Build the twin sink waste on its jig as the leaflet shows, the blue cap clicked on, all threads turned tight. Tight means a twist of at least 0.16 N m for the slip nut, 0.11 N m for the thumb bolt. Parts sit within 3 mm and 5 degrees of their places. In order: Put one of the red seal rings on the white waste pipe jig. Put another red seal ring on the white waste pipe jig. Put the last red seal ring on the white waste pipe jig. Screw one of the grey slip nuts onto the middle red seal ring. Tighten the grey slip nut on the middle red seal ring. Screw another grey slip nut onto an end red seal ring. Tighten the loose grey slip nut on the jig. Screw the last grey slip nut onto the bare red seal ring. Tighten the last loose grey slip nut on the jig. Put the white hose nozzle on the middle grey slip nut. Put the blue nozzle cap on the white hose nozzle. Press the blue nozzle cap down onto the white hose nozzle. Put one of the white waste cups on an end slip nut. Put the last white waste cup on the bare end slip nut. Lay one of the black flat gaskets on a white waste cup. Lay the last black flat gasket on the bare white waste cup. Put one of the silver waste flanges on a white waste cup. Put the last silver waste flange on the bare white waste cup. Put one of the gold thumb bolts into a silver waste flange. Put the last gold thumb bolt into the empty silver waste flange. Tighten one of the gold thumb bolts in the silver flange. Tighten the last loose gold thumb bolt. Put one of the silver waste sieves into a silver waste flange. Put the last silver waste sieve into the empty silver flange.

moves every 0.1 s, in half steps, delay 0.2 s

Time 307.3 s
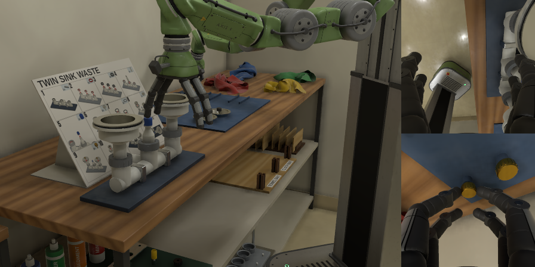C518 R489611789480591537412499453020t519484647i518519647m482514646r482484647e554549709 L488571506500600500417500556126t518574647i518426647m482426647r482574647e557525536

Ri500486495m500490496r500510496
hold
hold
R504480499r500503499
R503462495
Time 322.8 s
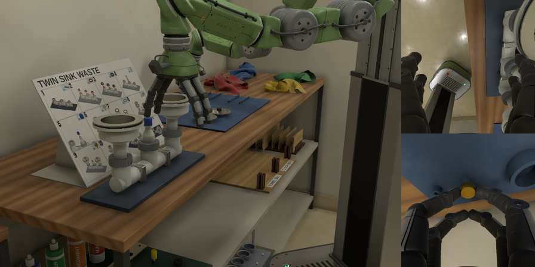C518 R482611776470591530431500428017t518484646i518517646m482507643r482493643e556555702 L488571506500600500417500556126t518574647i518426647m482426647r482574647e557525537

R503470497
R502458479500496500500
R502454453500492500500
R503460430500482500500
R502464413500472500500
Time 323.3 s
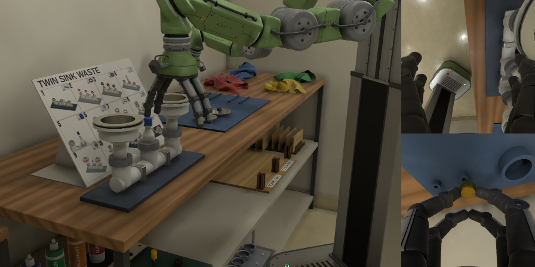C518 R482604771469591529433500426017t518484646i518517646m482507643r482493643e557557700 L488571506500600500417500556126t518574647i518426647m482426647r482574647e557525537

R502472407498466501500
R503476405498464501500
R501478405500462500500
R502478407500462500500
R502478407498464501500
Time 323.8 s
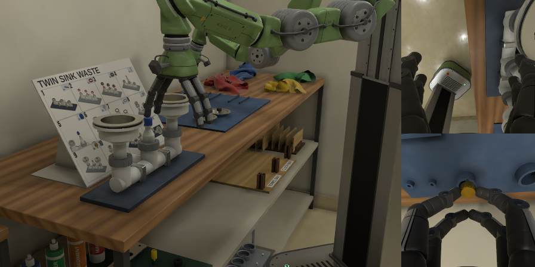C518 R482597746461590518458500409017t518484646i518517646m482507643r482493643e564563688 L488571506500600500417500556126t518574647i518426647m482426647r482574647e557525537

R501478405498464501500
R501480405500462500500
R502480407499462498500
R502480407499462498500
R499480406498464501500
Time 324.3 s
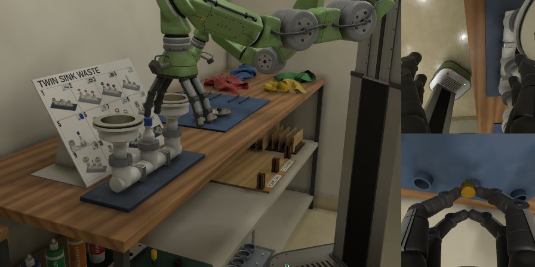C518 R482591721458591505490501400017t518484646i518517646m482507643r482493643e568566680 L488571506500600500417500556126t518574647i518426647m482426647r482574647e557525537

R499480406498464501500
R502478407500462500500
R503480409500464500500
R501480411497466499500
R501484430497472499500i499488496m500497499r500503499
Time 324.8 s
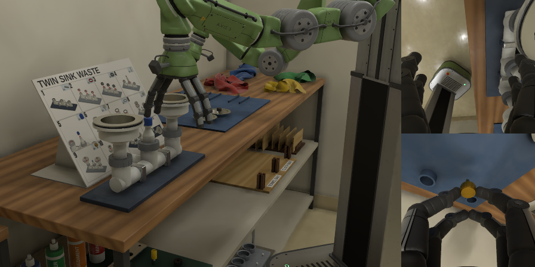C518 R481586695459591491524501403017t518484646i518517646m482507643r482493643e570566674 L488571506500600500417500556126t518574647i518426647m482426647r482574647e557525537

R500490454500480500500i499488496
R501494477i499488496
R501496491498496501500i499488496
Ri499488496
R503498501i499488496
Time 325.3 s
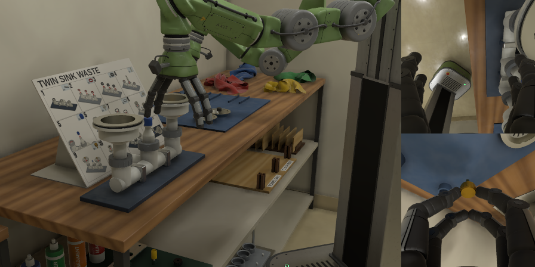C518 R481584684461591484539500408017t518484646i518517646m482507643r482493643e569565671 L488571506500600500417500556126t518574647i518426647m482426647r482574647e557525537

Ri499488496
Ri498488496
Ri498488496
R503500501i498488496
Ri498488496
R503498501i498488496
Ri498488496
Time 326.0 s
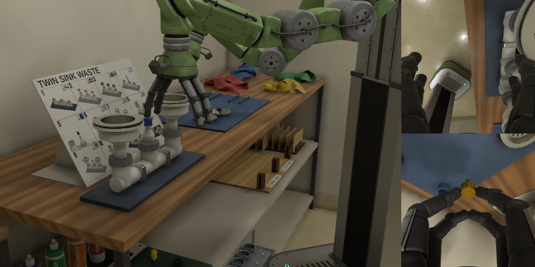C518 R481584684461591483539500408017t518484646i518517646m482507643r482493643e569565672 L488571506500600500417500556126t518574647i518426647m482426647r482574647e557525537

Ri498488496
R502496499i498488496
R502488499i498488496 L504488501
R502472499i498488496e494478502 L504472501e497474499
R503456501i498488496e496460501 L503456501e497456499
R503446501i498488496e496450501 L503444501e497446499
R504448499i498488496e496452499 L504446501e497448499
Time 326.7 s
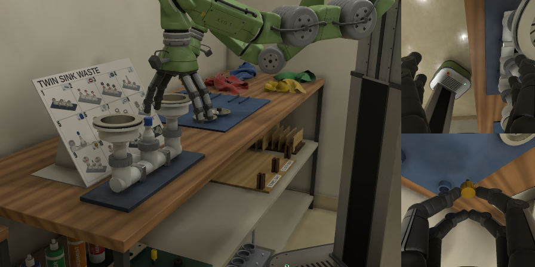C518 R481578684461590483539500408017t518484646i518517646m482507643r482493643e568561672 L488566506500600500417500556126t518574647i518426647m482426647r482574647e557520537

R504452499i498488496e496454499 L504452501e497452499
R502456499i498488496e497456499 L504456499e497456499
R502456499i498488496e498456501 L504456499e497456499
R502456499i498488496e498456501 L504456499e497454499
R503460501i498488496e500458500 L504462501e498456501
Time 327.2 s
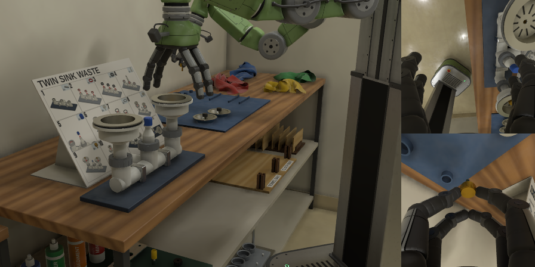C518 R481566684461591483539500408017t518484646i518517646m482507643r482493643e568548672 L488552506500600500417500556126t518574647i518426647m482426647r482574647e557507537

R503470501i498488496e502464499 L504472501e500466500
Ri498488496 Le498482501
Ri498488496
Ri498488496
Ri498488496
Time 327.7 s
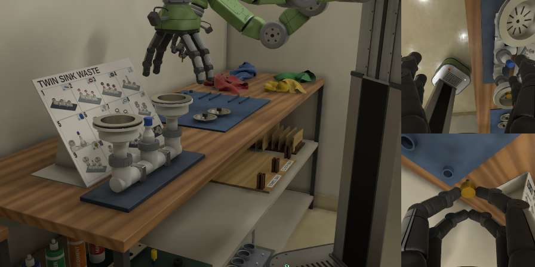C518 R481560684461591483539500408017t518484646i518517646m482507643r482493643e569541672 L488547506500600500417500556126t518574647i518426647m482426647r482574647e557501537

Ri498488496 L503496501
Ri498488496
Ri498488496 B502503500
Ri498488496 B505509500
Ri497488496 B508515500
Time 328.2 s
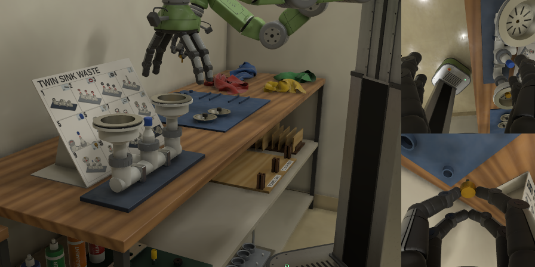C518 R481560684461590483539500408017t518484646i518517646m482507643r482493643e568541671 L488547506500600500417500556126t518574647i518426647m482426647r482574647e557501536

Ri497488496 B512522500
Ri497488496 B515528500
Ri497488496 B519534500
Ri497488496 B521539501
Ri497488496 L504498499 B524544501
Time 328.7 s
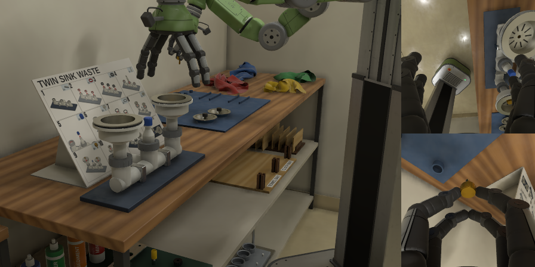C518 R478560670461591483539500408017t518484646i518517646m482507643r482493643e566541657 L485547492500600500417500556126t518574647i518426647m482426647r482574647e554500522

Ri497488496 B526548501
Ri497488496 B529552501
Ri497488496 B530556501
Ri497488496 B532559501
Ri497488496 B533561501
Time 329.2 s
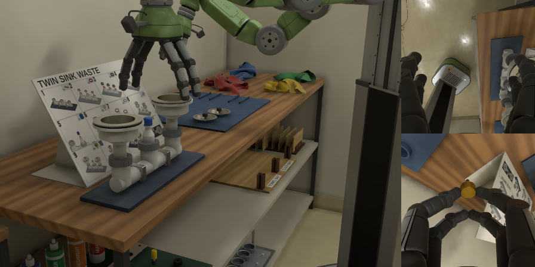C518 R472560639461590483539500408017t518484646i518517646m482507643r482493643e559541627 L480546462500600500417500556126t518574647i518426647m482426647r482574647e549500492

Ri497488496 B534562501
Rt501509496i497488496 B534563501
Ri497488496 B534563501
Ri497488496 B534563501
Rt500509497i497488496 B534562501
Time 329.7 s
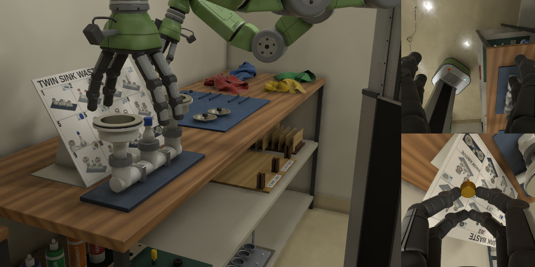C518 R464560600461591483540500408017t519485646i518517646m482507643r482493643e552541589 L473547423500600500417500555126t518574647i518426647m482426647r482574647e542501454

Ri497488496 B533560501
Ri497488496 B532558501
Ri497488496 B530555501
Ri497488496 B528552501
Ri497487496 B526547501
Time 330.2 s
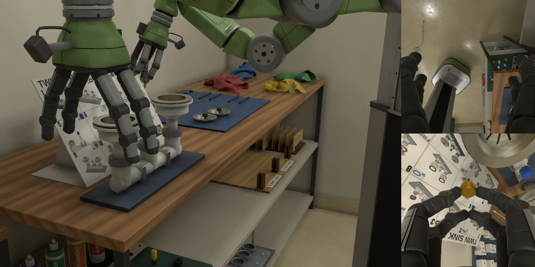C518 R457560563461591483540500408017t519485646i518518646m482507643r482493643e545541552 L466547385500600500417500555126t518574647i518426647m482426647r482574647e535501417

Ri497487496 B523542500
Ri497487496 B520537500
Ri497487495 B517533500
Ri498487495 B515527501
Ri498487495 B512521501
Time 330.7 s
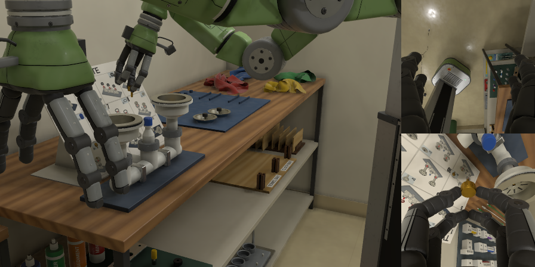C518 R453559538461591483540500408017t519485646i518518646m482507643r482493643e541541527 L462547360500600500416500555126t518574647i518426647m482426647r482574647e531501392

Ri498488495 B508514500
Ri498488495 B504508500
Ri498488496
Ri498488496
Ri498488496
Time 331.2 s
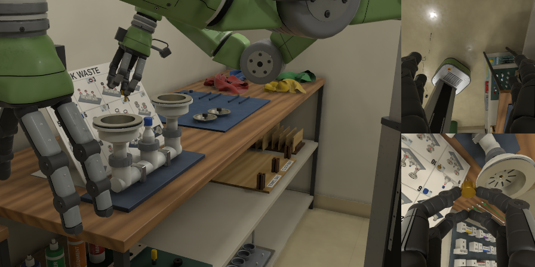C518 R451560530461591483540500409017t519485646i518517646m482507643r482493643e539541519 L461547352500600501416500555126t518574647i518426647m482426647r482574647e530501384

Ri498487496
Ri498487496
Ri498487496
Ri498487495
Ri498487495
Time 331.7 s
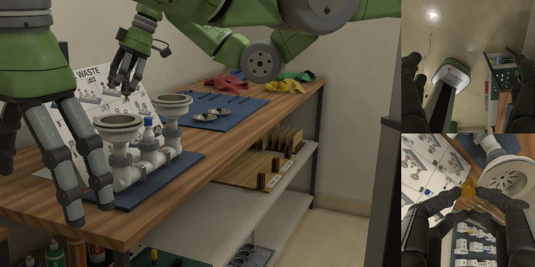C518 R451560531461591483540500409017t519485646i518518646m482507643r482493643e539541520 L461547353500600500416500555126t518574647i518426647m482426647r482574647e530500384

Ri498487495
Ri498488495
R503498495i498488495
R501500483500496500500i498488496
R500502466500492500500i498488496
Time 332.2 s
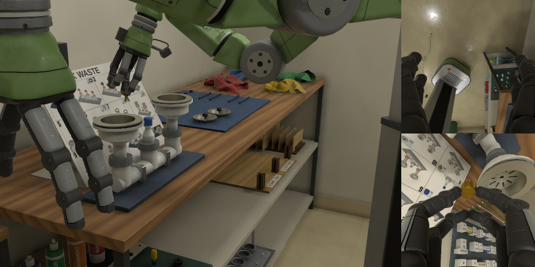C518 R451560530461591483540500408017t519485646i518517646m482507643r482493643e539541519 L461547353500600500416500555126t518574647i518426647m482426647r482574647e530501384

R500502444500486500500i498488496
R501504427500482500500i499487496
R502510422500480500500i499487496
R501512435500484500500i499487496
R501508456500490500500i499487495
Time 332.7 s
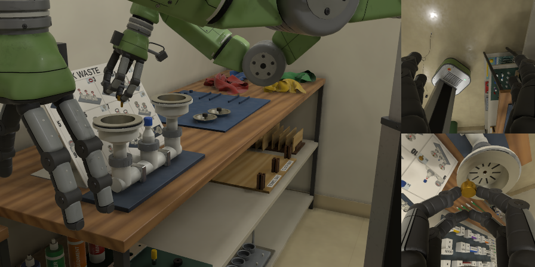C518 R451561515464591478552500415017t519485646i518518646m482507643r482493643e539542515 L461547353500600500416500555126t518574647i518426647m482426647r482574647e530500384

R501502475i499487495
R503500489498498501500
hold
hold
hold
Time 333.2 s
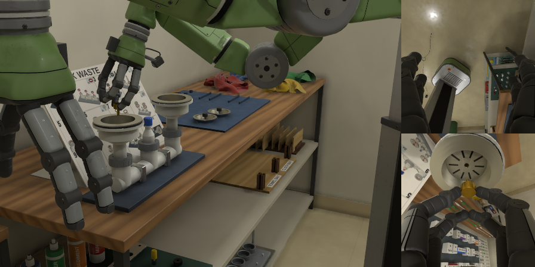C518 R450563508465591476556500417017t519485646i518517646m482507643r482493643e540543514 L461547353500600500416500555126t518574647i518426647m482426647r482574647e530501384

R501506502499500498500
R499516502501500496500
R498524501503500495500
R498528501502500493500
R498530501
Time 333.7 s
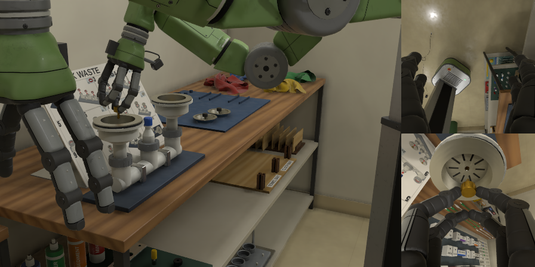C518 R450565508467591476556499417017t519485646i518517646m482507643r482493643e539543514 L461547353500600500416500555126t518574647i518426647m482426647r482574647e530501384

R499530502501500496500
R501524502
R502514501
R502506499
R502500499
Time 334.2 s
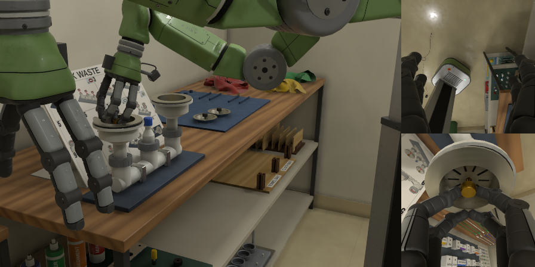C518 R449574508471593477556497417017t519485646i518517646m482507643r482493643e539544513 L461547353500600500416500555126t518574647i518426647m482426647r482574647e530501384

hold
hold
R502496501t500504498i500494498m500499499r500501499
Rt500499500i500499500m500499500r500501500
R502496499i500501500m500501500r500499500
R502494499t500499500i500502500m500502500r500498500
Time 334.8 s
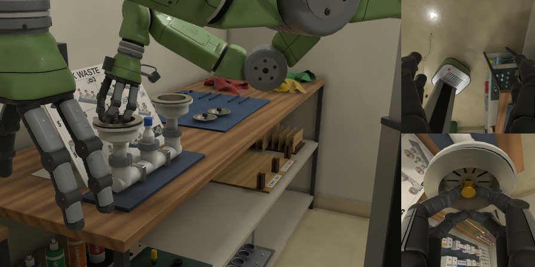C518 R449574508471593477556497417018t519484646i518518646m482507643r482493643e539544513 L461547353500600500416500555126t518574647i518426647m482426647r482574647e530500384

Rt500498500i500502500m500503500r500497500
R502494501t500497500i500503500m500503500r500497500
R502492501i500502500m500507502r500493502
R502490501i500501500m500508503r500492503
R502488499m500508503r500492503
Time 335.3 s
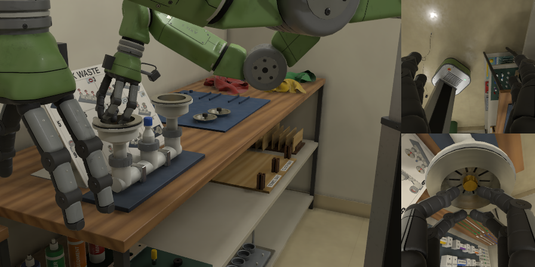C518 R449572508471593477556498417024t519481646i518521647m482510643r482490643e539544513 L461547353500600500416500555126t518574647i518426647m482426647r482574647e530501384

R502488499t499499500m500506502r500494502
Rm500504501r500496501
R502496501
hold
Rm500501500r500499500
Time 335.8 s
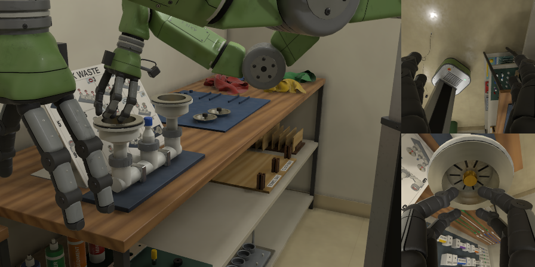C518 R449570508471593477556498417026t518479646i518521647m482520646r482480646e538543514 L461547353500600500416500555126t518574647i518426647m482426647r482574647e530501384

hold
R502498499
L504498499
R501498498 L505498496
hold
L504500501
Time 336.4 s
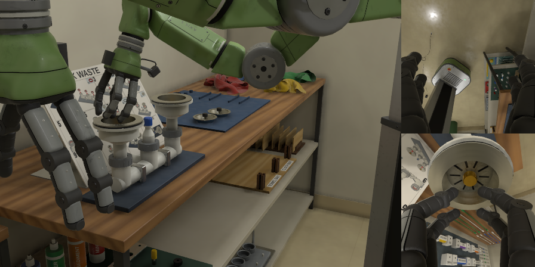C518 R449570508471593477556497417026t518479646i518521647m482521646r482479646e538543514 L461547353500600500416500555126t518574647i518426647m482426647r482574647e530500384

hold
hold
R513498500495482512500t500505500i500495500m500496500r500504500
R519498501489458520500
R516498499490436516500t500505500i500495500m500496500r500504500
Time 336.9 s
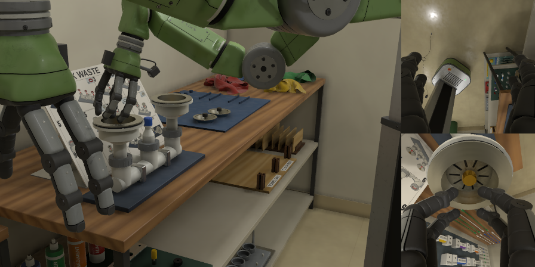C518 R449570508470592476558498418026t518479646i518521647m482521646r482479646e539544514 L461547352500600500416500555126t518574647i518426647m482426647r482574647e530501384

R510498499495420506500t500503499i500495499m500496499r500504499
R506500498500408500500t500512495i500482492m500482493r500518493
R506502498500400500500t500501499i500497499m500498499r500502499
R506500500500398500500t500508497i500488495m500488495r500512495
R508498500500398500500t500495503i500508504m500507504r500493504
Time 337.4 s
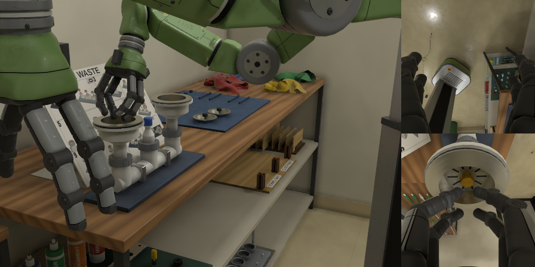C518 R453570507488588455597500475001t518491644i518508643m482508643r482492643e530537519 L461547353500600500416500555126t518574647i518426647m482426647r482574647e530501384

R511496501501396502500
R513498500501396502500
R511500503500398500500
R509500503500398500500t500499500
R507500504500398500500e450438467
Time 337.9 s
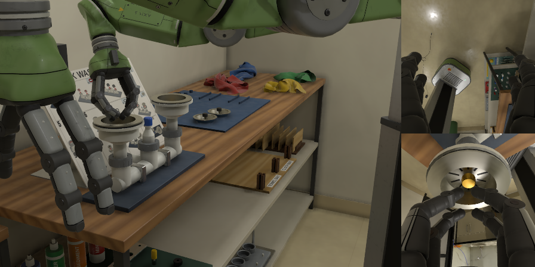C518 R455570508530588464577500564011t518486646i518514646m482514647r482486647e512513518 L461547353500600500416500555126t518574647i518426647m482426647r482574647e530501384

R507500504502400499500e465466460
R507500504500410500500
R507502504500424500500e493494469
R505502503501446502500
R505502503500464500500
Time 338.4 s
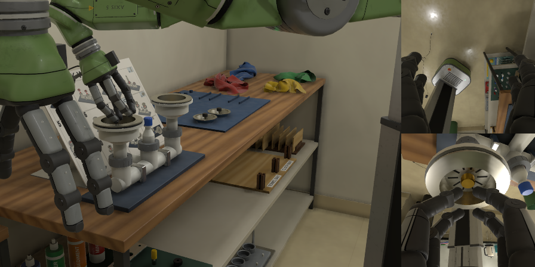C518 R456571510547588497505500600013t518486646i518514647m482514647r482486647e504503511 L461547352500600500416500555126t518574647i518426647m482426647r482574647e530500384

R503500503500482500500e498504492
hold
hold
hold
L504498501
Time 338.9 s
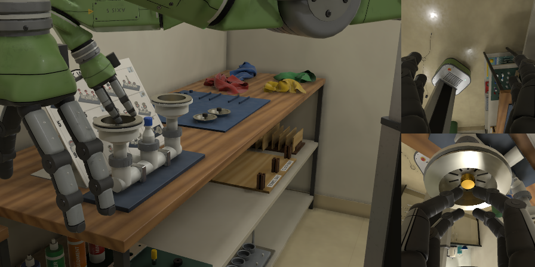C518 R457571511545588512475500597013t518486646i518514647m482514647r482486647e505504507 L461547352500600500416500555126t518574647i518426647m482426647r482574647e530501384

hold
hold
R506498500
hold
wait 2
R502504499 L501502510501506502500t500494500i500506500m500506500r500494500
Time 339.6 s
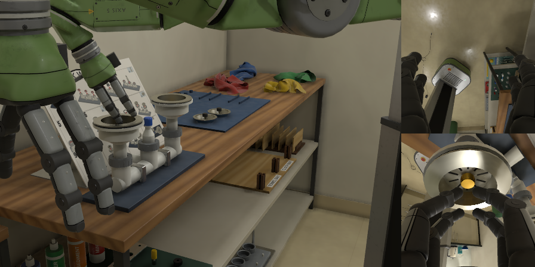C518 R457571511545588512475500597013t518486646i518514647m482514647r482486647e505503507 L461547352500600500416500555126t518574647i518426647m482426647r482574647e530501384

R500510500 L496506522501512504500t500489500i500511500m500511500r500489500
R502512499 L487512539500522506500t500489500i500512500m500512500r500488500
R502508501t500502500i500497500m500497500r500503500 L481518554501530510500t500492500i500506500m500506500r500494500
R502504501t500504500i500495500m500494500r500506500 L479522563502534512500t500499501i500504501m500504501r500496501
Rt500499500i500501500 L479522563502536512500t500505500i500501500m500501500r500499500
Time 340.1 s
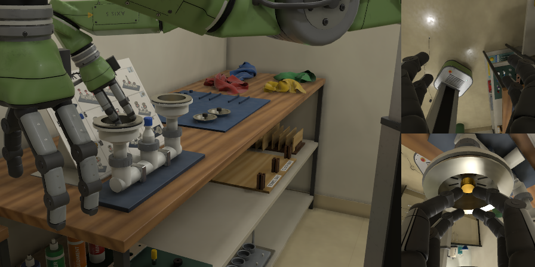C518 R457574511546588512475500597012t518486646i518514646m482514647r482486647e505505507 L458550360495600501426496567107t518562647i518438647m482438647r482562647e531505388

R506502498500508500500t500499500i500501500m500494500r500506500 L479522563499536511500t500500499i500502499m500502499r500498499
R506502498500520500500m500494500r500506500 L479522563499536511500t500497499i500502499m500502499
R504502499500542500500t500507498i500490497m500492496r500508496 L479520563500534513500t500498500i500501500m500501500r500499500
R503502497500564500500 L481520562500534513500t500493501i500509501m500509501r500491501
R503500495498588501500t500508498m500493496r500507496e505518536 L485520561498536513500t500498500i500500501m500500501r500499500
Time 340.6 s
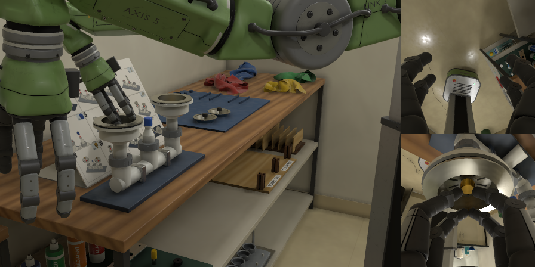C518 R457574510546588504491500600011t518486647i518513646m482506647r482494647e504506509 L451556377486599504453490588104t518561647i518441647m482441647r482559646e532513396

R504502493498606501500t501506498i500491497m500493496r500507496e522528539 L485518561498536513500i500498500m500498500r500501500e503514511
R505504494499614498500t501506498i500490496m500491496r500509496e541538538 L487518560496534514500i500496499m500496499e509520524
R503504495499616498500t501507497i500488495m500490495r500510495e525526522 L488518558494534514500e510526526
R498504494498618499500 L490520557494534514500
R496504495498618501500t500508496i500485494m500488494r500512494 L488516558496534514500
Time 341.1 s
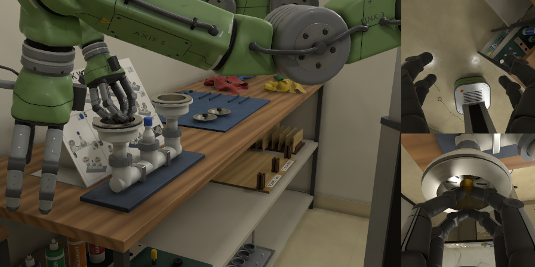C518 R456574508534589469568500573006t518489646i518511646m482506646r482494646e510511517 L446561392477597506482489598102t518559647i518442647m482442647r482558647e534517402

R499504496500616500500t500509496m500487494r500513494 L492518557496534514500
R497504497499616498500t500510496i500483493m500485493r500515493 L491516555494534514500
R498504499498612499500t501512495i500482492m500484492r500516492 L493516552492532515500
R496504501498608501500i500481491m500483491r500517491 L494514550492530515500
R497504503498610501500t500513494i500480490m500482490r500518490 L497516551491532513500
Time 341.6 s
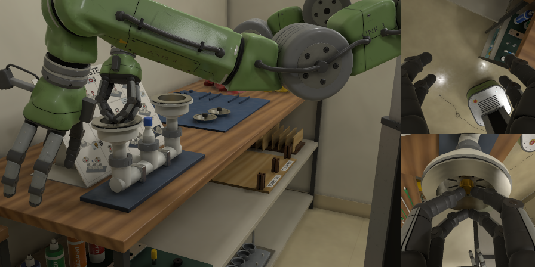C518 R452573507484589457594500466006t518489646i518511646m482505645r482495645e536533517 L443566409466594510518496598102t518559647i518441646m482441646r482558647e539525410

R497504503498614501500t500514493i500478489m500481489r500519489 L495514552489532514500
R499504504498616501500t500515493i500477489m500480489r500520489e551550476 L497516553490532516500e508506512
R500504506498616501500t500516492i500476488m500479488r500521488 L499514552490532516500
R500504506498616501500i500475486m500478487r500522487 L501514552488532516500
R502504506500616500500t501518491i500474486m500477486r500523486 L499512552486532517500
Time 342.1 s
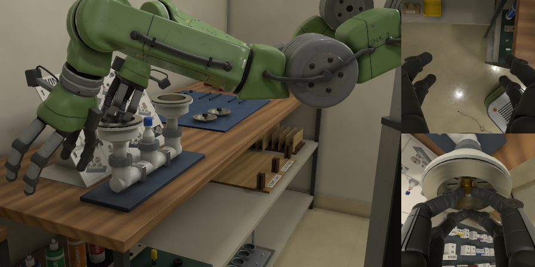C518 R450573510454588492517500402006t518489646i518511646m482505645r482495645e552544511 L442570424458590513546509588102t518559647i518441646m482441646r482558647e544529416

R504504507500616500500i500473485m500476486r500524486 L501516552486532517500
R504504507501616502500t501519490i500471484m500475485r500525485 L502514549488530516500
R506504507500616500500t500520490i500470483m500474484r500526484 L504512549486530517500
R507504504500616500500t500521489i500469482m500473483r500527483 L506512548484530517500
R509504503500616500500t500521488i500468481m500472482r500528482 L506510548484530515500
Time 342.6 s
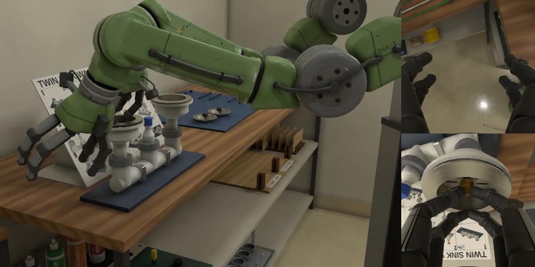C518 R452573513471589536422500437006t518489646i518511646m482505645r482495645e542542505 L441574438449584515567528569102t518559647i518441646m482441646r482558647e549534421

R511504501500616500500t500522488i500467480m500471481r500529481 L508512548484530515500
R510504499500618500500t500523487i500466479m500470480r500530480 L509510545484530517500
R510504499500616500500t501524487i500465478m500469479r500531479e415420496 L511512545484528517500e522522510
R510504499502594499500t501525486i500464477m500468478r500532478e435424505 L510508539486524515500e517520509
R511504501502566499500t501525485i500463476m500467477r500533477e456448507 L509506531487520512500
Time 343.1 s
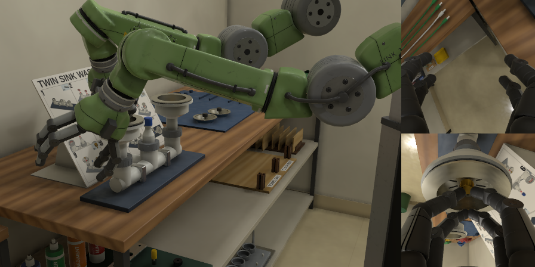C518 R454574513518589543408500538006t518489646i518511646m482505645r482495645e519527501 L443577450441578518577548543102t518559647i518441646m482441646r482558647e555539424

R508504500500552500500t500526485i500462475m500466476r500534476 L508506527489516512500
R508502500500538500500t500523487i500465478m500469479r500531479 L511506528487518512500
R506500500500520500500t500512494i500480489m500485491r500515491 L515508537481520514500
R506494500t501499499i500498498m500504500r500496500 L518506540478524517500
R506488498t501494501i500505501m500511502r500488502 L518506540479526519500
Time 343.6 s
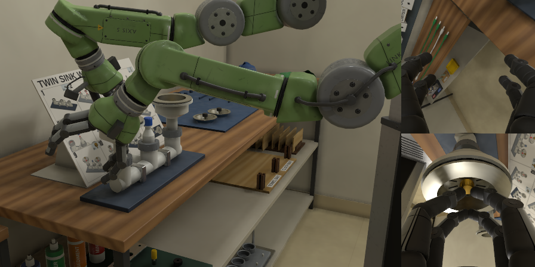C518 R456574512534589531432500573006t518489646i518511646m482505645r482495645e511517503 L445579459435574518576562521102t518559647i518441646m482441646r482558647e561536427

R504482499502488499500t500494501i500507501 L519504536480526518500
R502482499502466499500 L520504532480526518500
R500490500500440500500t500499500i500503500 L522506531479526519500
R498494501501418502500m500502500r500499500 L522506533479524519500
R498498501501400502500t500502499i500497499m500497499r500503499 L522506533478522517500
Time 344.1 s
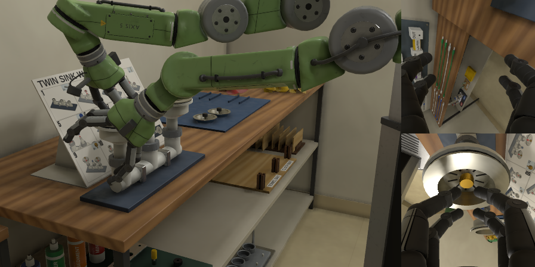C518 R455571513526588539417500555018t518483647i518517647m482515647r482484647e515518501 L450581469427566521565575490102t518559647i518441646m482441646r482558647e564517429

R498498501500390500500t500507498i500488496m500488496r500512496 L524504530476522518500
R498498501502386499500t500502500i500496499m500496499r500504499 L525504528476524518500
R496498499502386499500t500509497i500488495m500487495r500513495 L525504526476524518500
R495500497500386500500t500498501i500505502m500506502r500495502 L525506526476522518500
R494500495501384502500 L526508525475520520500
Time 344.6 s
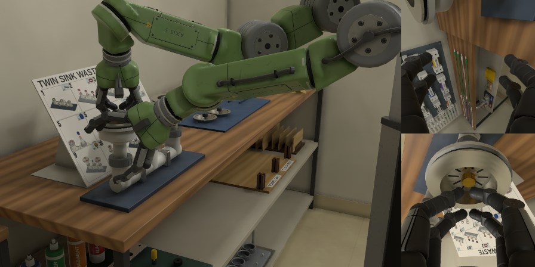C518 R453571513481589542409500458004t519489645i518509644m482508644r482492644e538532503 L455583478422558523546579460102t518559647i518441646m482441646r482558647e568517431

R496498493501384502500t500495502 L526504524475520520500
R498498492500386500500 L527504521474518518500
R500498492500384500500 L528504523475518520500
R502500491500384500500 L530510522472518519500
R500500494499386502500e495498510 L529516529470518517500e516520504
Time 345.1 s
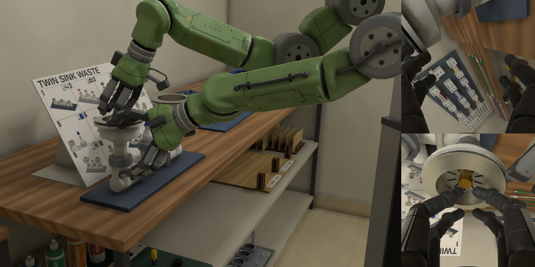C518 R451571510454589503495500400012t519486646i518514646m482514646r482486646e554536509 L462582483416548525523574436101t518559647i518442646m482441646r482558647e575523430

R500500500498390501500e484500511 L525518528468516518500i500501501e510514505
R501502502499390498500e434496524 L522518531468514518500i500503502e508512506
R500502500499386498500 L521518527465512517500i500507503
R501502498499384498500 L521520521463512517500i500511504
R505498496500384500500e448466516 L522518516463512517500i500515504e506510507
